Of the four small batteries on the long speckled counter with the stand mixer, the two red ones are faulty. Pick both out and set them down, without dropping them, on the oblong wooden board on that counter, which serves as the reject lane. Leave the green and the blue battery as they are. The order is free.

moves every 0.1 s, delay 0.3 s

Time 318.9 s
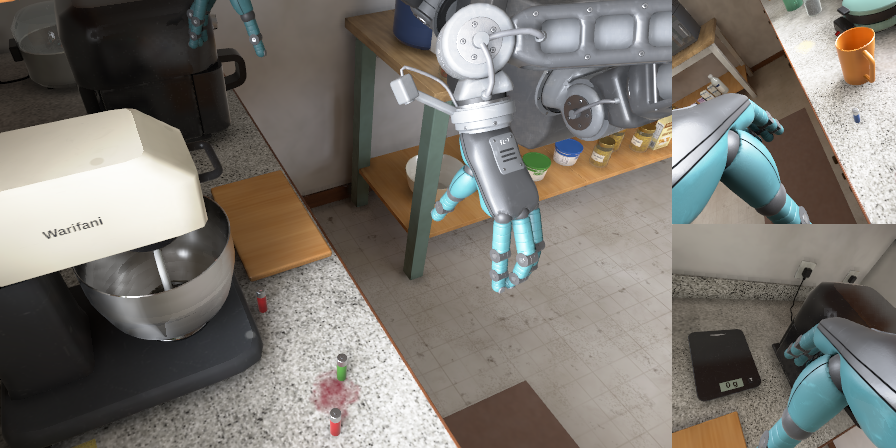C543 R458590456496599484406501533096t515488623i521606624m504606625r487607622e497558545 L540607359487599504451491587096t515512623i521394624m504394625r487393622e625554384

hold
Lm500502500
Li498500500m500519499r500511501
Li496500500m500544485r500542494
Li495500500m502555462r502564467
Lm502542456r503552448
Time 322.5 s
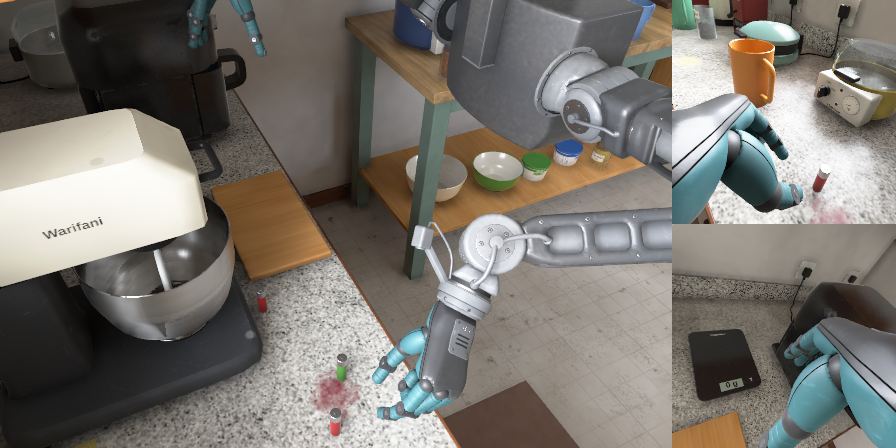C543 R458590456496599484406501533096t515488623i521606624m504606625r487607622e497559545 L515647335437578497495500600019t515477625i516430625m506457574r490460566e635599365

L471521496
L475519498
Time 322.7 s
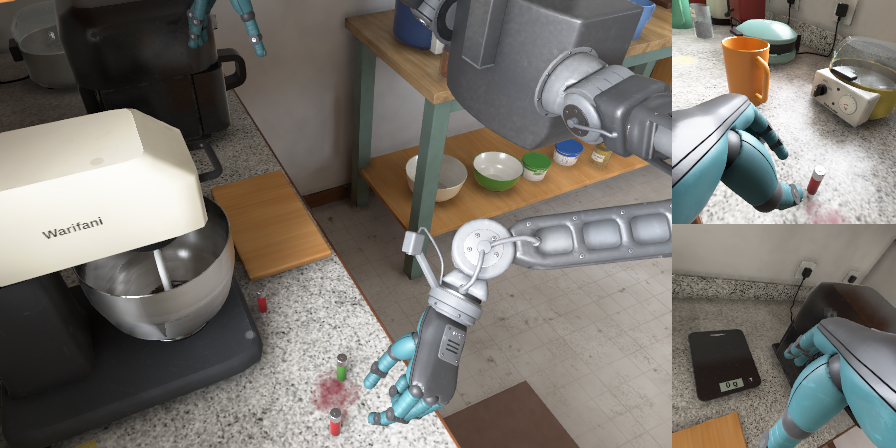C543 R458590456496599484406501533096t515488623i521606624m504606625r487607622e497559545 L512648334437578497495500600019t515477625i516430625m506457574r490460566e631594365

L485512500
L494505500
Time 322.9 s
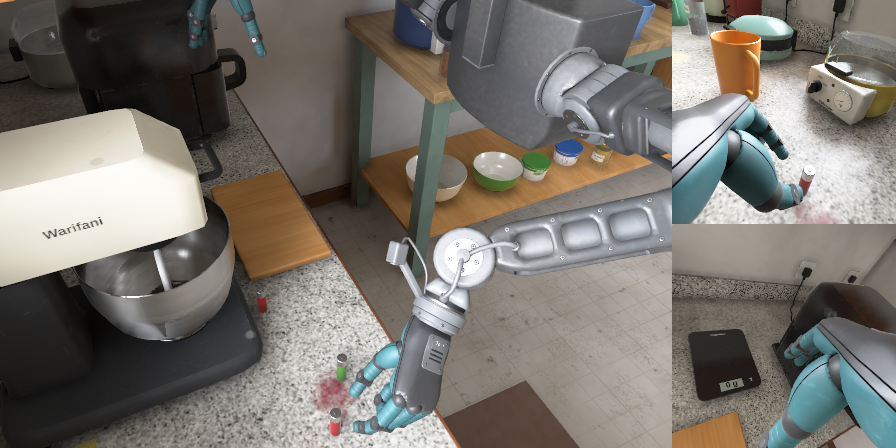C543 R458590456496599484406501533096t515488623i521606624m504606625r487607622e497559545 L507652332437578497495500600019t515477625i515430625m506457574r490460566e624588365

hold
hold
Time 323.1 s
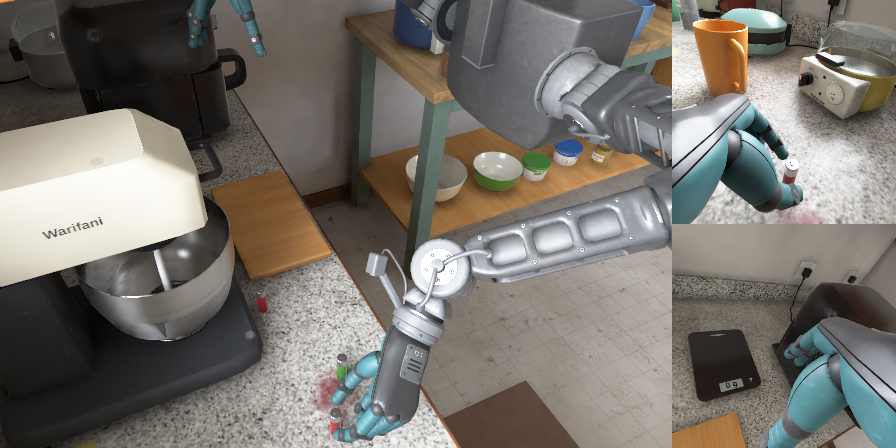C543 R458590456496599484406501533096t515488623i521606624m504606625r487607622e497559545 L502656332438578497495500600019t515477625i515430625m506457574r490460566e616585365

L502500499
L503500498500501500500
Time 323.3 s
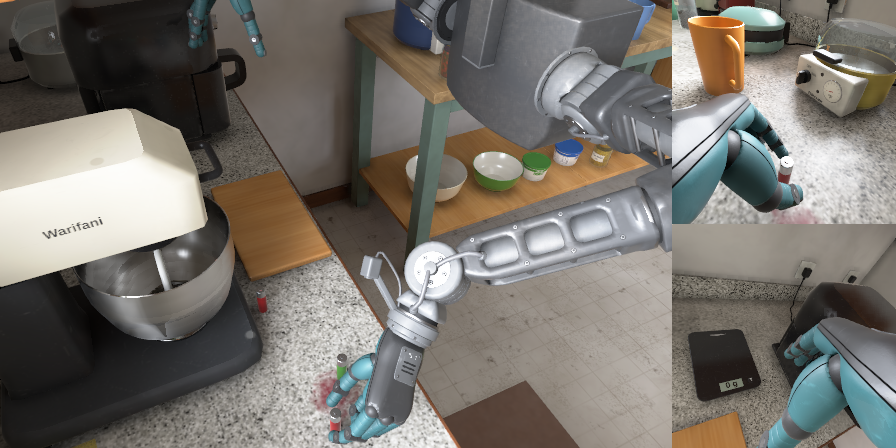C543 R458590456496599484406501533096t515488623i521606624m504606625r487607622e497559545 L501656332437578496495500600019t515477625i515430625m506457574r490460566e613584365

hold
hold
hold
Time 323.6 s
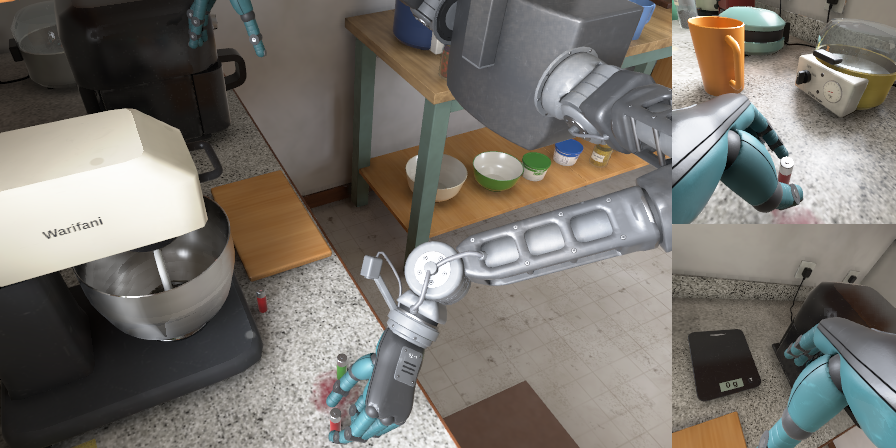C543 R458590456496599484406501533096t515488623i521606624m504606625r487607622e497559545 L502656332437578496495500600019t515477625i515430625m506457574r490460566e613584365

Lt500493500i499504500
hold
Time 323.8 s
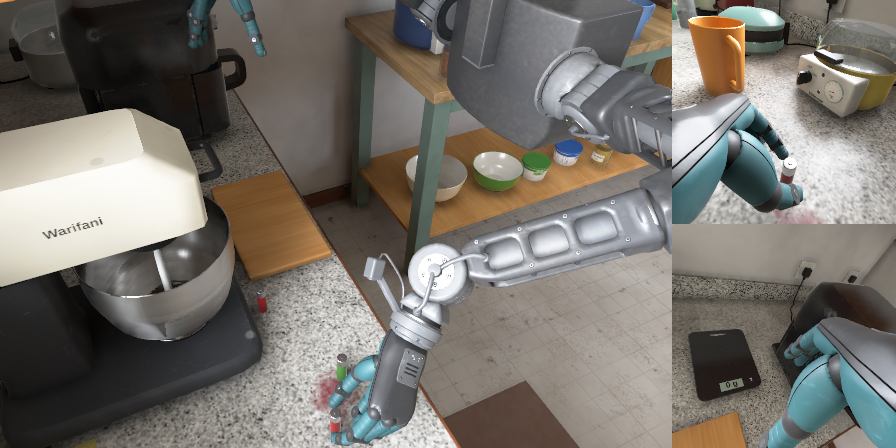C543 R458590456496599484406501533096t515488623i521606624m504606625r487607622e497559545 L502656332437578497495500600019t515477625i515430625m506457574r490460566e614585365

Lt500493500i500504500
Lt500495500i500505500
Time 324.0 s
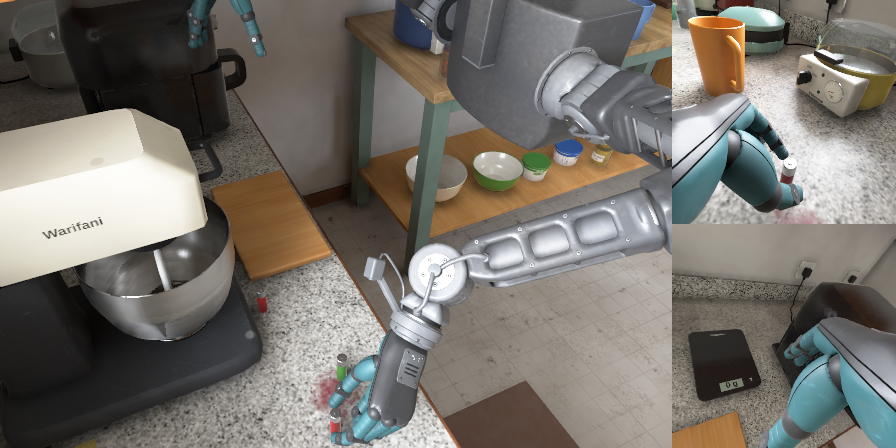C543 R458590456496599484406501533096t515488623i521606624m504606625r487607622e497559545 L502656332437578497496500600019t515477625i515430625m506457574r490460566e614585365

Lt500495500i500505500
Lt500495500i500505500
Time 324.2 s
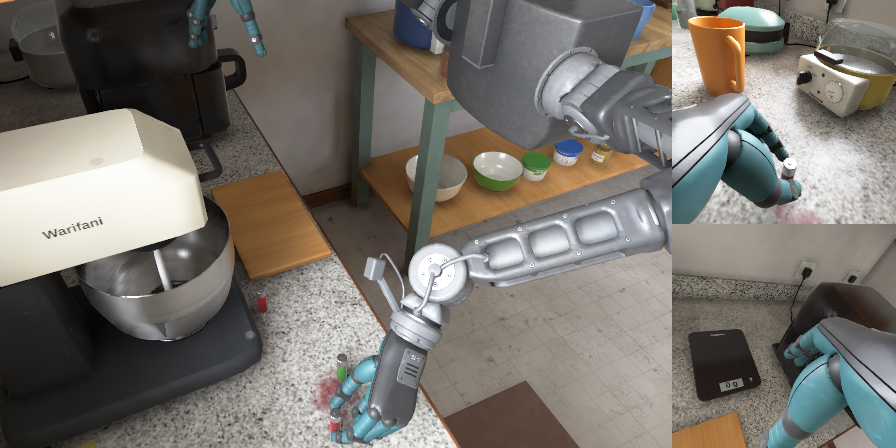C543 R458590456496599484406501533096t515488623i521606624m504606625r487607622e497559545 L502656332437578497495500600011t515470625i515433625m506457574r490460566e614585365

Lt500495500i501505500
Lt500495500i501505500
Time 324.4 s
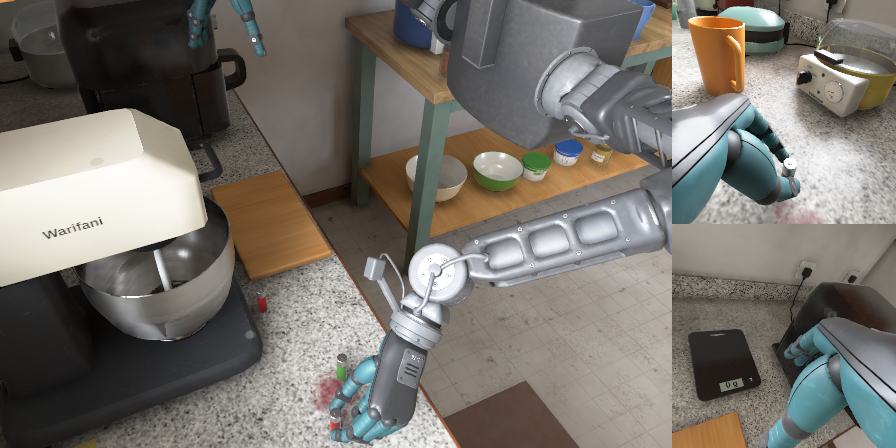C543 R458590456496599484406501533096t515488623i521606624m504606625r487607622e497559545 L502656332437578497495500600007t515468625i515436625m506457574r490460566e614585365

Lt500497499i500503499
Lt501491497i501508497m500500498r500500498
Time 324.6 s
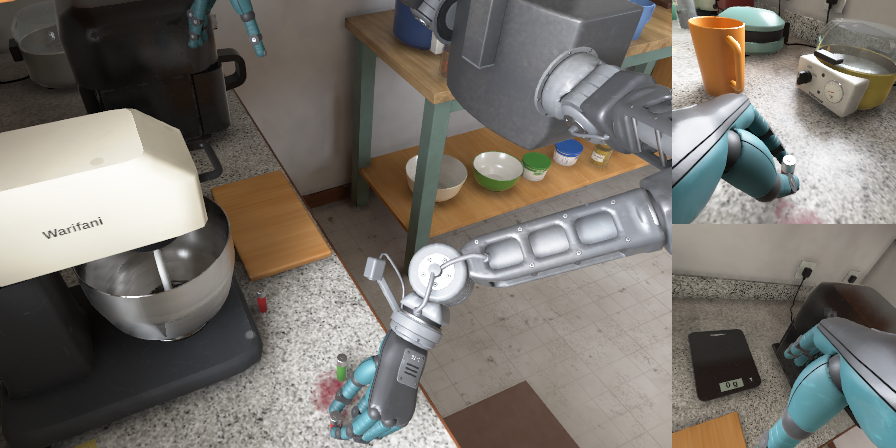C543 R458590456496599484406501533096t515488623i521606624m504606625r487607622e497559545 L502656332437578497495500600004t515466625i515438626m506457574r490460566e614585365

Lt501486494i502512495m500500497r500500497
Lt501485494i502513495
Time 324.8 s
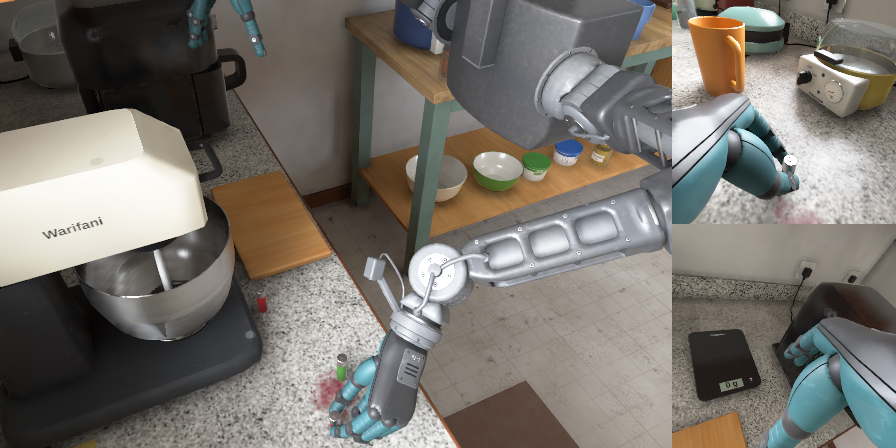C543 R458590456496599484406501533096t515488623i521606624m504606625r487607622e497559545 L502656332437578497495500600002t515465625i516439626m506457574r490460566e614585365

L500498500i502514496m500500497r500500497
L500489500t502486495m500500497r500500497
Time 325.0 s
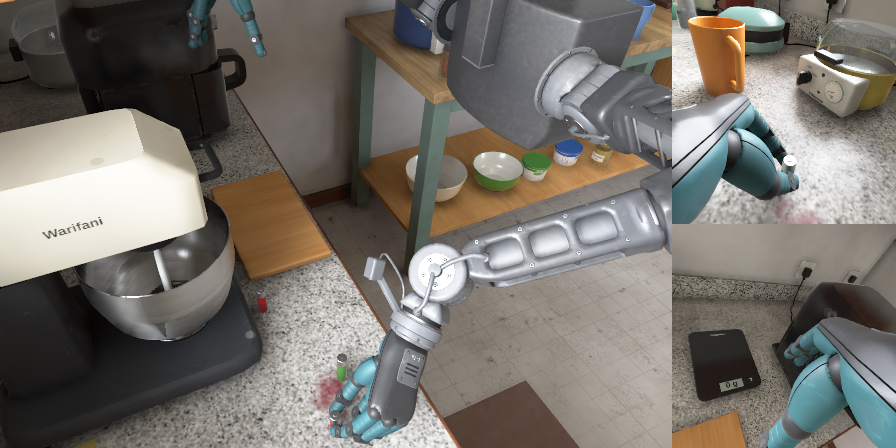C543 R458590456496599484406501533096t515488623i521606624m504606625r487607622e497559545 L502656332437578497495500600002t515464625i516440625m506456573r490460565e614585365

L502479500500501500500m500500497
L508470503500507500500i502514495m500500497r500500497
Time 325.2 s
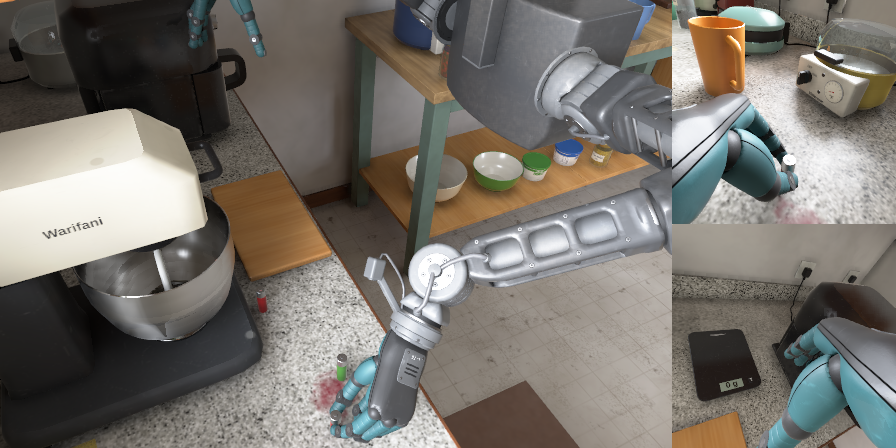C543 R458590456496599484406501533096t515488623i521606624m504606625r487607622e497559545 L502656332437578497495500600000t515463624i516440625m506456571r490460563e614585365

L514466506500514500500e540510502
L518471508501518500500m500500497r500499497
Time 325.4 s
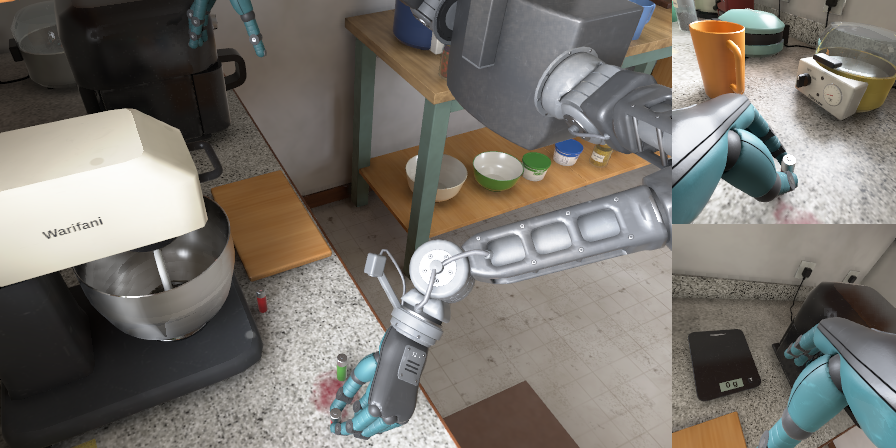C543 R458590456496599484406501533096t515488623i521606624m504606625r487607622e497559545 L502653332437578497496500600000t515463624i515440626m506456570r490459561e615585365

L518478508501518500500e541546500
L515487507500515500500m500500497r500499498e531575498
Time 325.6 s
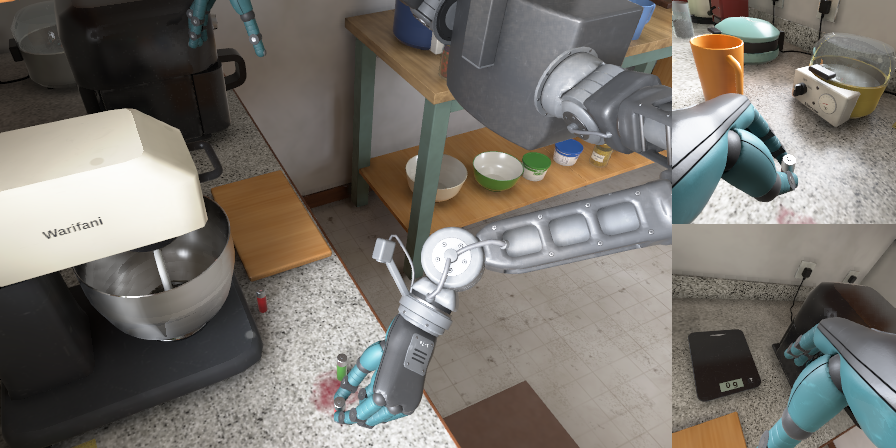C543 R458590456496599484406501533096t515488623i521606624m504606625r487607622e497559545 L504647333437578501502500600001t515464624i516440626m506456568r490459560e620585365

L509491508500513500500e516584501
L507493507500511500500m500499497r500499499
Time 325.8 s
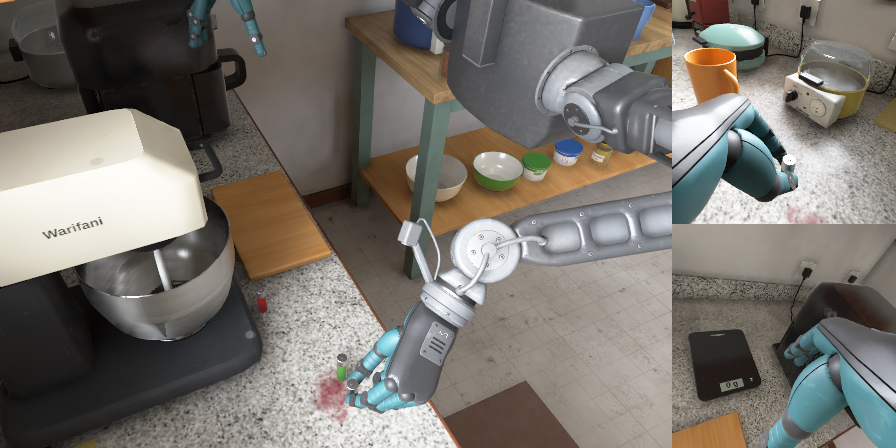C543 R458590456496599484406501533096t515488623i521606624m504606625r487607622e497558545 L508641335438578510515500599001t515464624i516440625m506456567r490459558e629589366

L507492505500510500500
L512492505500511499500e503531506
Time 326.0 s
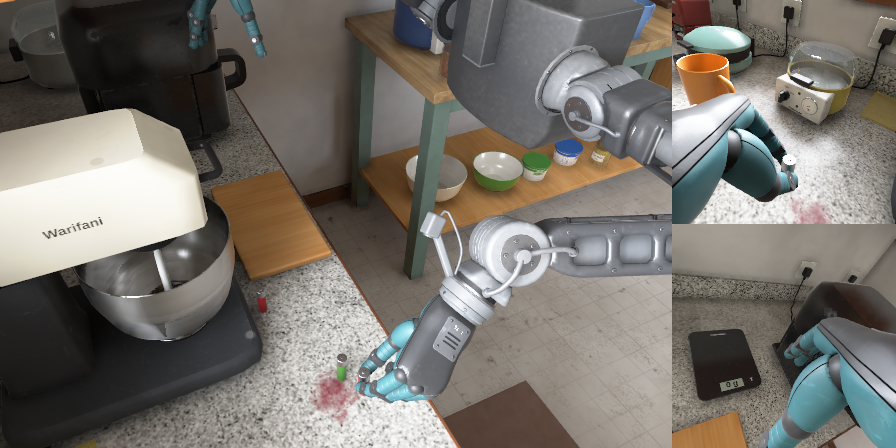C543 R458590456496599484406502533096t515488623i521606624m504606625r487607622e496558545 L511638337439578516525500597001t515464624i516440625m506456565r490458557e636603365

L515487507500516500500
L515485509500517500500
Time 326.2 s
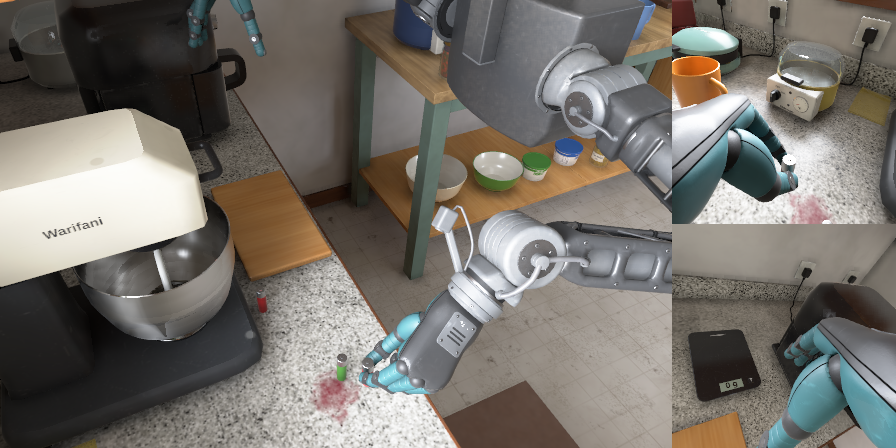C543 R458590456496599484406501533096t515488623i521606624m504606625r487607622e496558545 L512636339441578522534500594001t515464624i516440625m506455563r490458556e637621367

L512487507500515500500
L508491505500510500500
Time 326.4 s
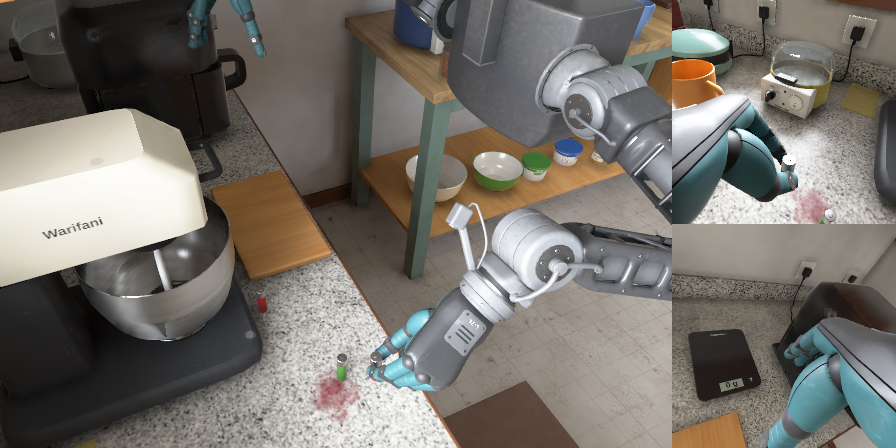C543 R458590456496599484406501533096t515488623i521606624m504606625r487607622e496558545 L514635340443578526540500591001t515464624i516440625m506455563r490458556e638624367

hold
hold
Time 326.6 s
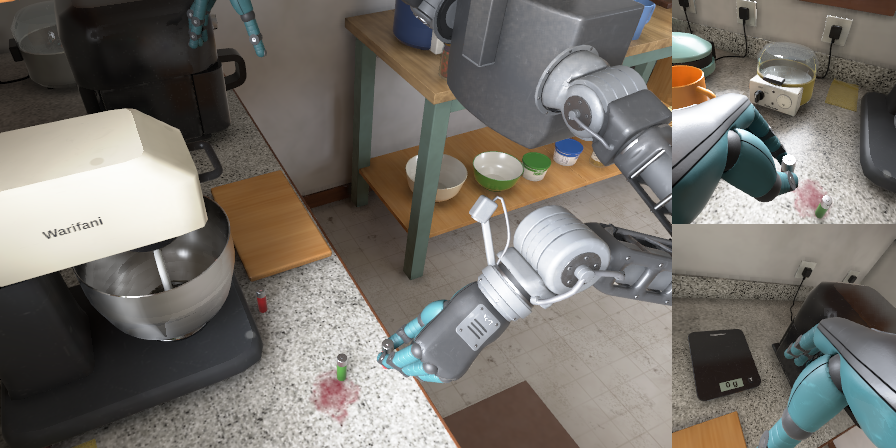C543 R458590456496599484406501533096t515488623i521606624m504606625r487607622e496558545 L518631342446578532551500586001t515464624i516440625m506455563r490458556e638629369

hold
hold
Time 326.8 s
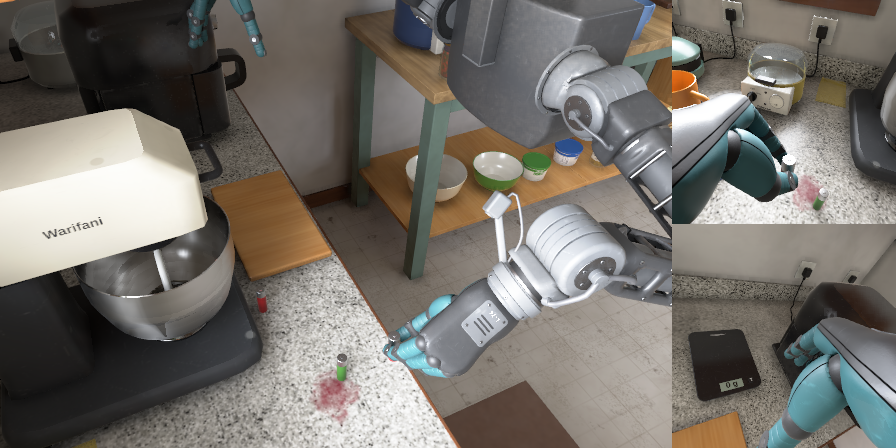C543 R458590456496599484406501533096t515488623i521606624m504606625r487607622e496558545 L519630343448578535556500583001t515464624i516440625m506455563r490458556e638631369

L500506509500502500500
L499513521500504500500
L495521535500506500500
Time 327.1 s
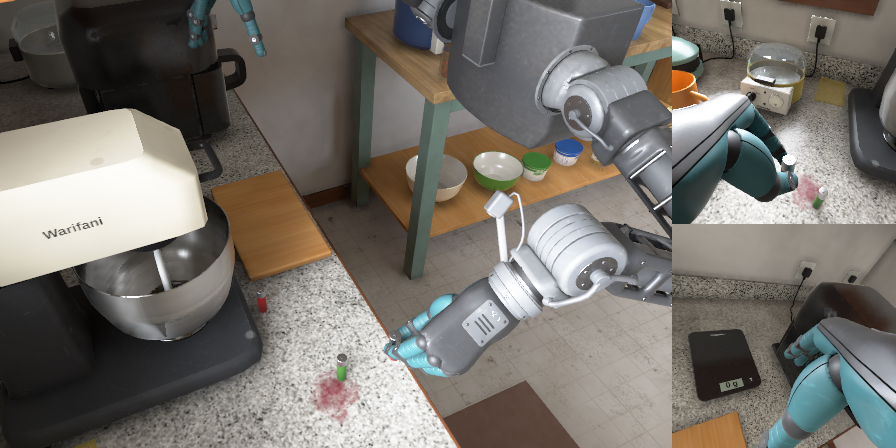C543 R458590456496599484406501533096t515488623i521606624m504606625r487607622e496558545 L519630343448578536556500583001t515464624i516440625m506455563r490458556e638631369

L491523544500506500500e504512506
L486521550500505500500e502504502
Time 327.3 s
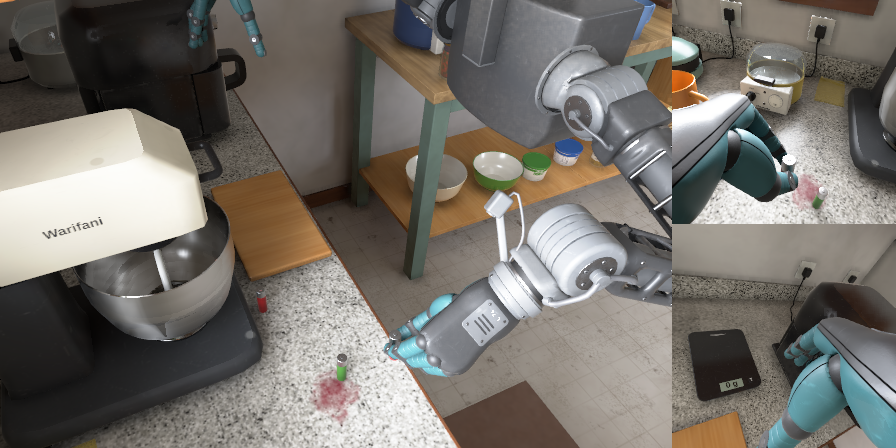C543 R458590456496599484406501533096t515488623i521606624m504606625r487607622e496558545 L519631344448578536557500582001t515464624i516440625m506455563r490458556e639632370

L483518551e498495497
L478513551e492484491
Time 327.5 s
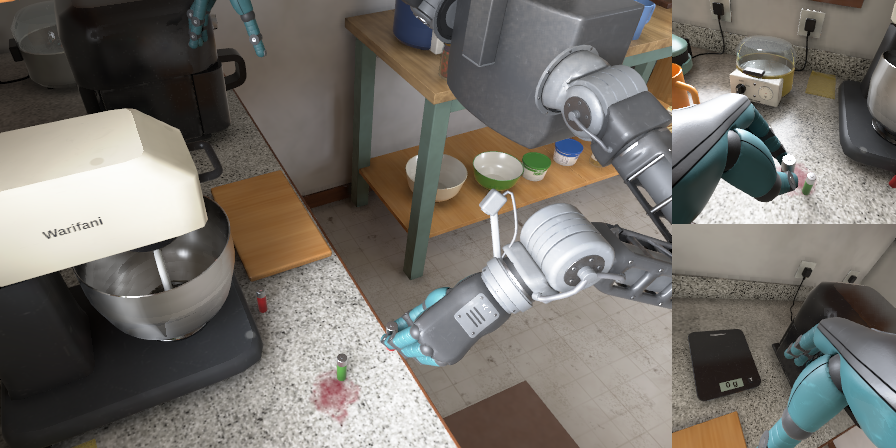C543 R458590456496599484406501533096t515488623i521606624m504606625r487607622e496558545 L518635351450578538560500580001t515464624i516440625m506455563r490458556e639635371

L476511551e485480488
L476508546500499500500e475499491
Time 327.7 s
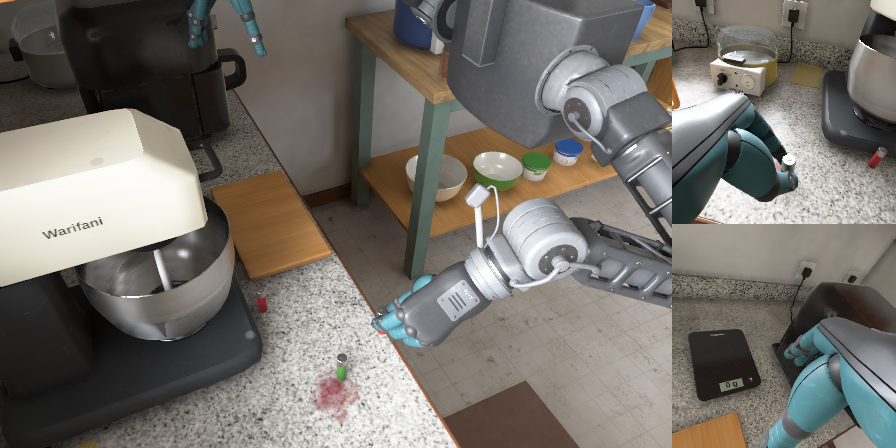C543 R458590456496599484406501533096t515488623i521606624m504606625r487607622e496558545 L516640361451578540563500577001t515464624i516440625m506455563r490458556e640637372

L477506541e465523497
L475504542501498500500e456536502
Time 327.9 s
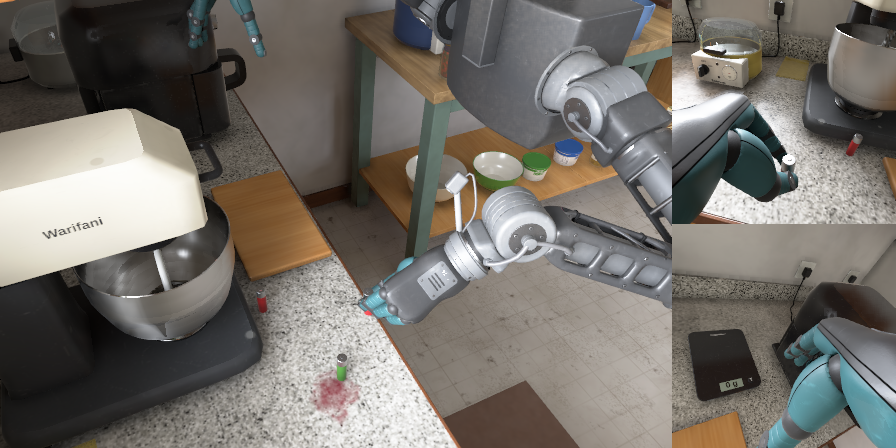C543 R458590456496599484406501533096t515488623i521606624m504606625r487607622e497559545 L512643372452578540564500577001t515464624i516440625m506455563r490458556e638634370

L472504546501497500500
L469503549500496500500
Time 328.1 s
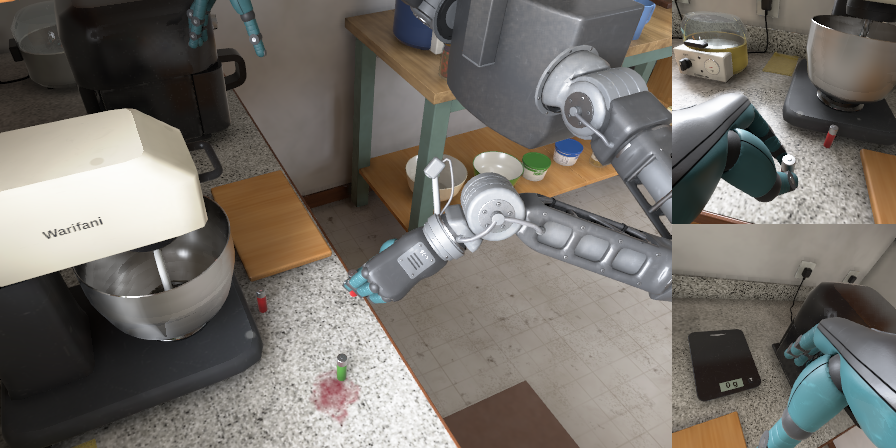C543 R458590456496599484406501533096t515488623i521606624m504606625r487607622e497558545 L507644382452578540564500577001t515464624i516440625m506455563r490458556e634632368

L467502549500496500500
L467500548500495500500
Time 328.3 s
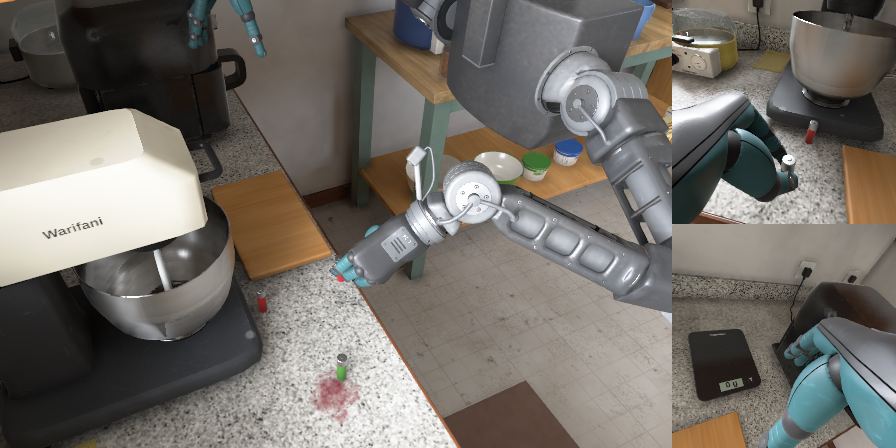C543 R458590456496599484406501533096t515488623i521606624m504606625r487607622e497559545 L501645393451578539562500578001t515464624i516440625m506455563r490458556e619643369

L467499548500495500500
L466498548500495500500
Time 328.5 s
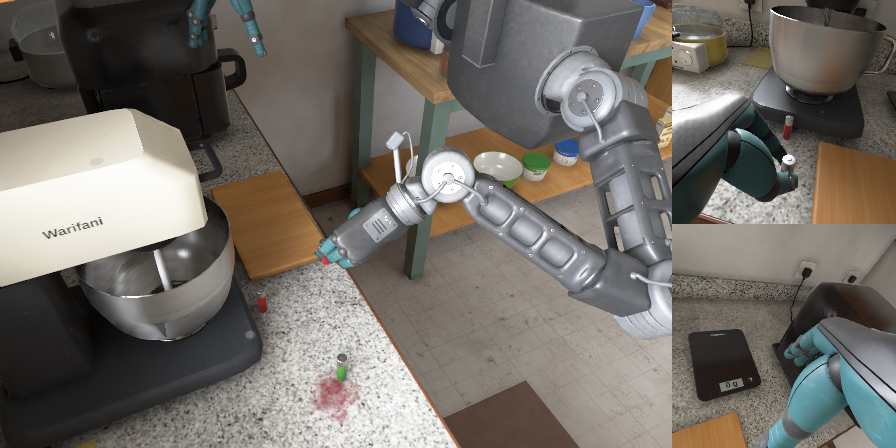C543 R458590456496599484406501533096t515488623i521606624m504606625r487607622e497559545 L494646404450578538560500580001t515464624i516440625m506455563r490458556e606650372

L466498547500494500500
L470504541500495500500
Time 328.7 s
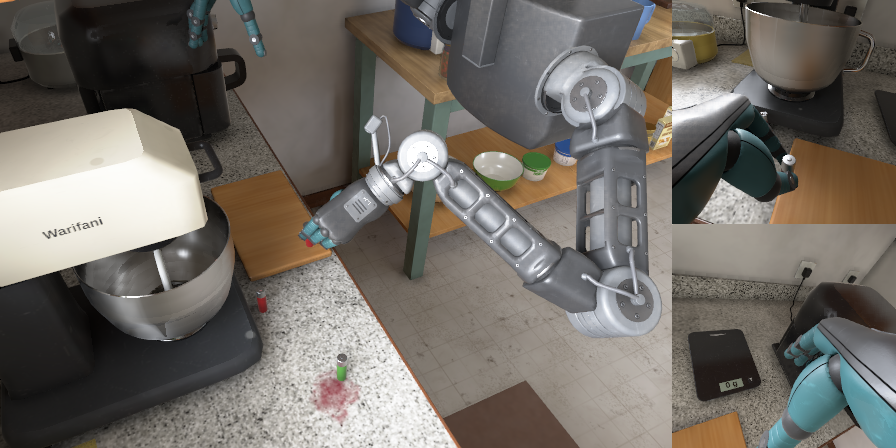C543 R458590456496599484406501533096t515488623i521606624m504606625r487607622e497559545 L487646414448578536557500582001t515464624i516440625m506455563r490458556e592655378

L478514531500496500500e473505521
L487521518
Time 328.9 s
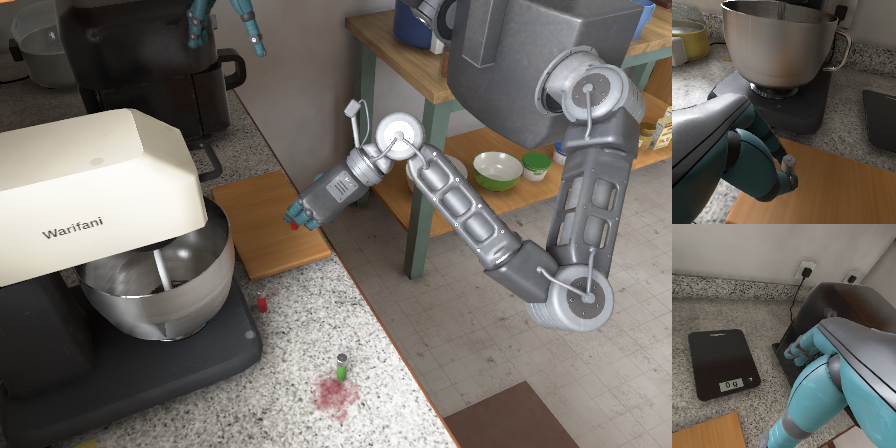C543 R458590456496599484406501533096t515488623i521606624m504606625r487607622e497559545 L482645421447578535555500584001t515464624i516440625m506455563r490458556e586656381

L494519507t503486496r500499499
L499514501
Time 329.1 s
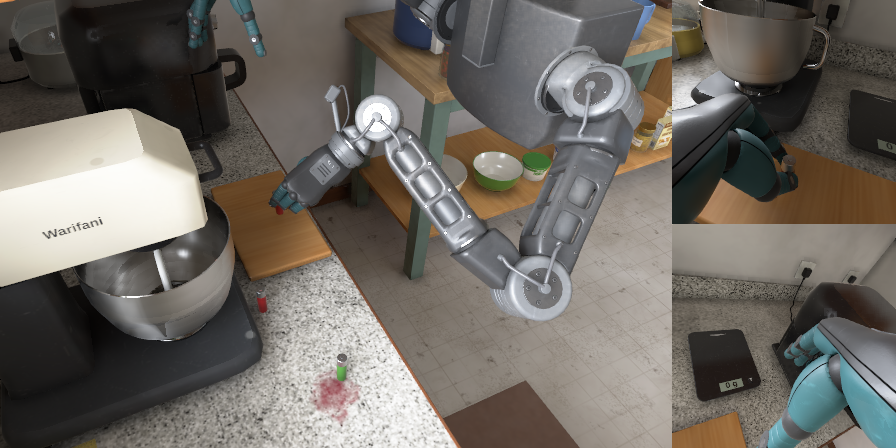C543 R458590456496599484406501533096t515488623i521606624m504606625r487607622e497559545 L475645430446578533552500586001t515464624i516440625m506455563r490458556e575657387

hold
hold
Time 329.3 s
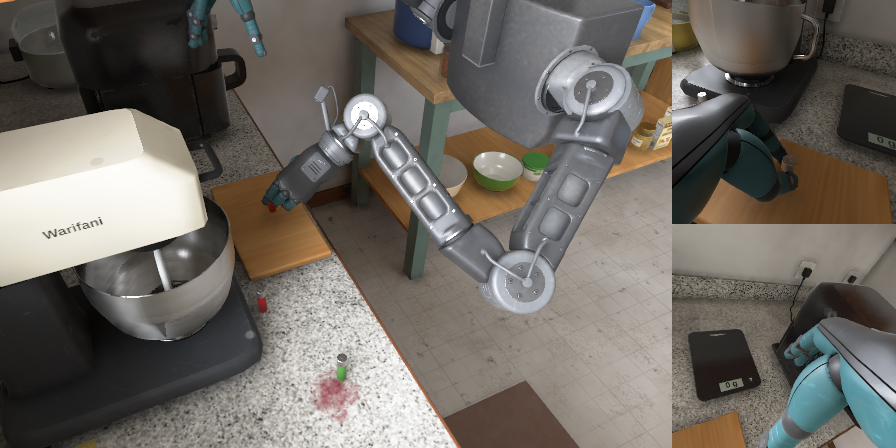C543 R458590456496599484406501533096t515488623i521606624m504606625r487607622e497558545 L472651435446578531550500587001t515464624i516440625m506455563r490458556e573659391

hold
L500501500t499489497i501510497
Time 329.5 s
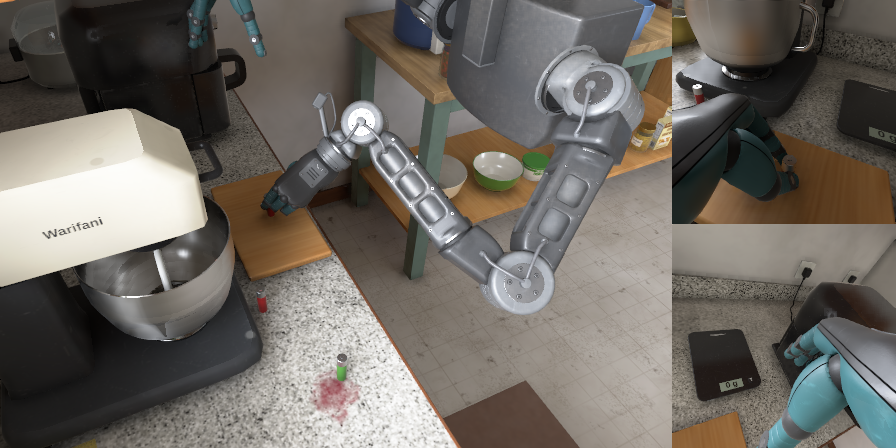C543 R458590456496599484406501533096t515488623i521606624m504606625r487607622e497558545 L472652435445578532550500587002t516464624i516441625m506455563r490457556e573660391

L500500500t500496499i501503499
Lt500501500i500499500
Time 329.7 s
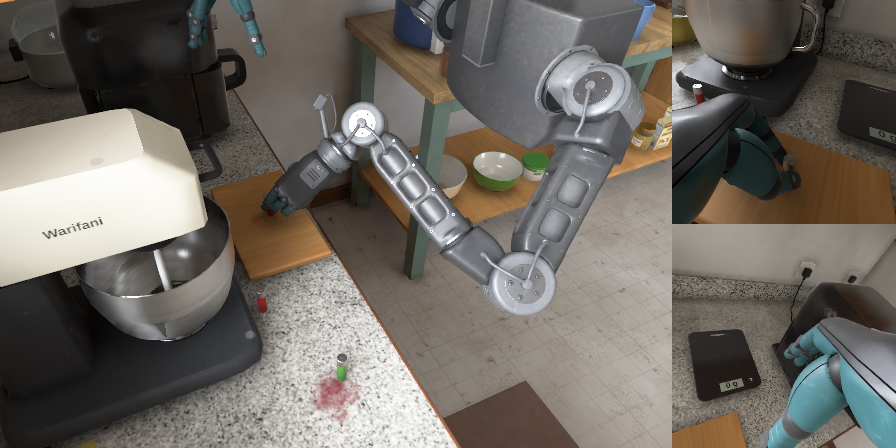C543 R458590456496599484406501533096t515488623i521606624m504606625r487607622e496558545 L472652435445577532550500587001t518464625i516441625m506455563r490457555e574660391

L501500499t500503500i499497500
L501500499500499500500t500505500i499495500
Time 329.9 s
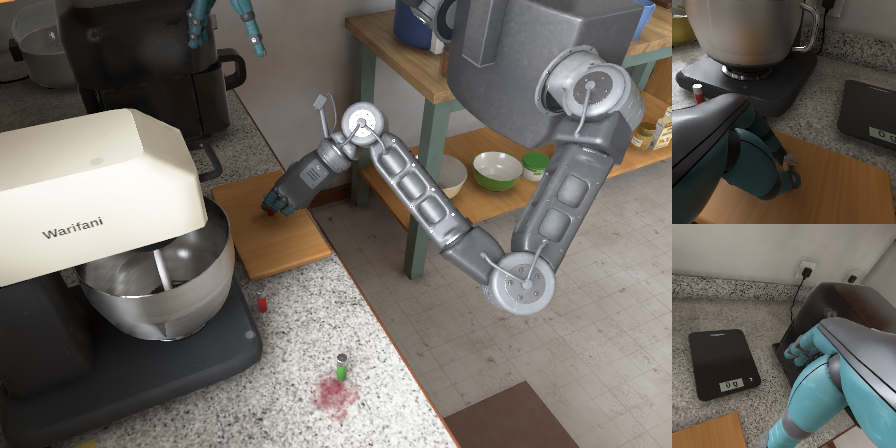C543 R458590456496599484406501533096t515488623i521606624m504606625r487607622e496558545 L472652435445578532550500587002t517465625i516440625m506455563r490457555e573660391

L500500500t499513499i500488500m500501505r500502504
L500500501500500500500t499510499i500492500m500501504r500503506
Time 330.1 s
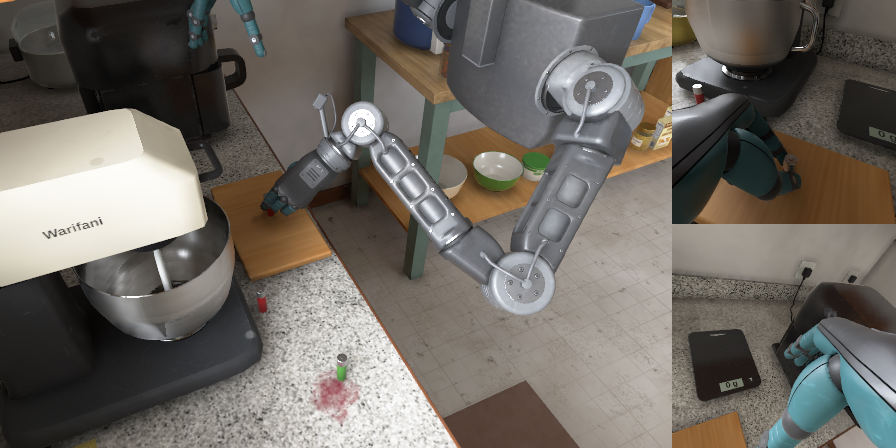C543 R458590456496599484406501533096t515488623i521606624m504606625r487607622e497558545 L472652435445578532550500587005t518466625i516439625m506455563r490457555e574660391

Lt498507500m500501508r500502507
Lm500500506r500501506
